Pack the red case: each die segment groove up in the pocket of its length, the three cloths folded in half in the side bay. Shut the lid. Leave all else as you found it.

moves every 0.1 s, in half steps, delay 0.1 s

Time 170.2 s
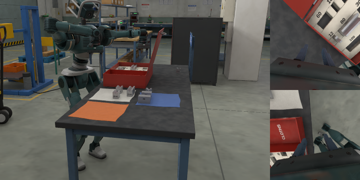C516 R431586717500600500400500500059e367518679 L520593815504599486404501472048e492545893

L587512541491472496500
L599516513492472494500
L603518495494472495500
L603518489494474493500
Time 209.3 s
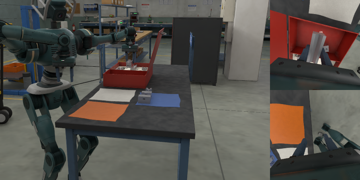C516 R408586590500600500400500500059e343519552 L492584711500600500402500518036e457546776

L482494584e424510538
L483496582e421502535
L482496584e415484528
L482496584e415472523
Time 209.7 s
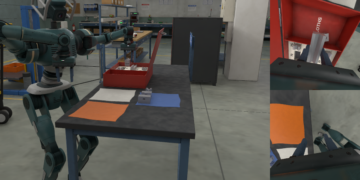C516 R408586590500600500400500500059e343519552 L489584729500600500402500518036e440547785

L482494584
L482494584
L482496584
L482494584
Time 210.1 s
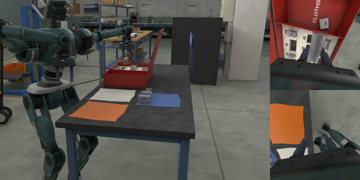C516 R408586590500600500400500500059e343518552 L485585748500600500402500518036e423543788

L482494584
L481494586
L481496586
L482496584e461510498
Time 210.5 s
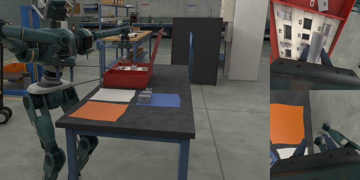C516 R408586590500600500400500500059e344518552 L481585766500600500402500518036e411543789

L482496584
L482502580
L488526562
L493548541
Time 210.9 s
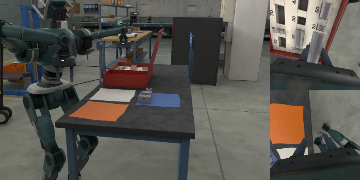C516 R408586590500600500400500500059e343518552 L477587784500600499402500518036e403545788

L496554518
L498546505
L499532497
L500520496
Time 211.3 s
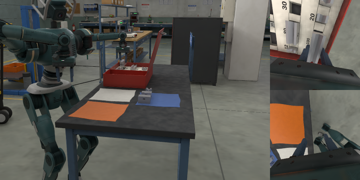C516 R408586590500600500400500500059e343518552 L476599790500600500402500518036e401548788

L499506497
L500496500
hold
hold
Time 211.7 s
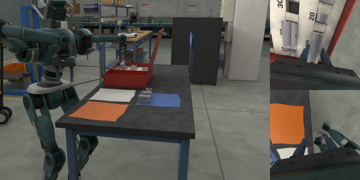C516 R408586590500600500400500500059e343518552 L476602790500600500402500518036e401549788

hold
hold
hold
L499490497
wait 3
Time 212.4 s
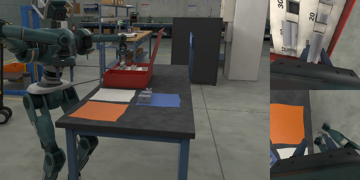C516 R408586590500600500400500500059e344518552 L476602790500600500402500518036e401549788

L498496499
L498498499
L497500501
L497502501
L498502499e498514499
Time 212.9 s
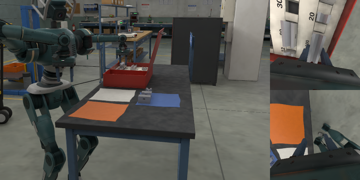C516 R408586590500600500400500500059e344518552 L476603790500600500402500518036e401549788

L499502497e498514499
L499502497e500502500
L498500499
L498498499
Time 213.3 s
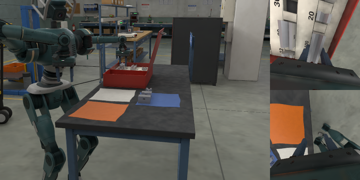C516 R408586590500600500400500500059e343518552 L476605790500600500402500518036e401551788

L500496500
L500496500
hold
hold
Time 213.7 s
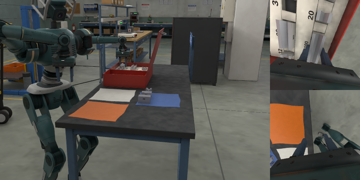C516 R408586590500600500400500500059e343518552 L476606790500600500402500518036e401551788

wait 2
L499496497
L499498497
L498500499
L500500500
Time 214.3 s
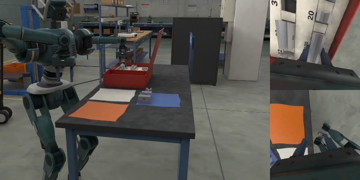C516 R408586590500600500400500500059e343519552 L476607790500600500402500518036e401551788

L500502500
L499500497
L499498497
L499498497501498498500
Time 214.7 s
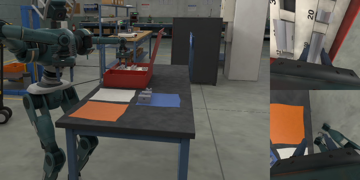C516 R408586590500600500400500500059e343518552 L476608790500600499402500518036e401552788

hold
L500498500
hold
L500504500501500498512
hold
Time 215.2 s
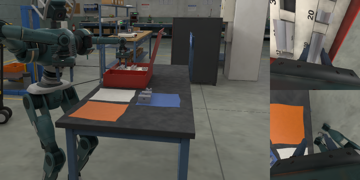C516 R408586590500600500400500500059e343519552 L476608790500600499402500517036e401552788

L500504500
L500502500500500500500
L500500500
hold
hold
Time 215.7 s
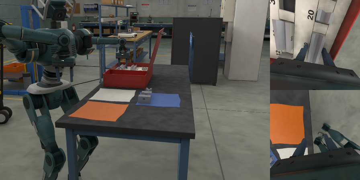C516 R408586590500600500400500500059e343519552 L476609790500600499402500517048e401552788

hold
hold
hold
L500502500
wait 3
L500480500
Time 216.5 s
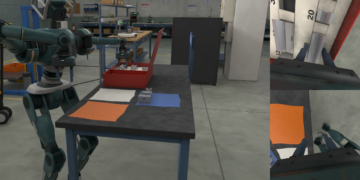C516 R408586590500600500400500500059e343519552 L476609790500600499402500517048e401552788

L501456498
L499434487500498500500
L499428469500496500503e502486501
L498450440500490500500e502494501
